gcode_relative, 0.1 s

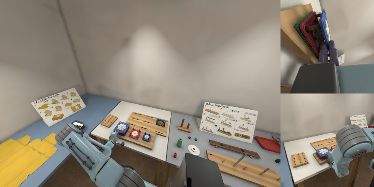R 363 -385 66, 0 -100 -1, 0 -1 100, 6. Base. Camera -29 99 818, 30 -82 -50, -94 -34 0

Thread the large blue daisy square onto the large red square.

G91 G1 X-0.2 Y0.0 Z-2.2 A0.0 B0.0 C0.0 S0.0
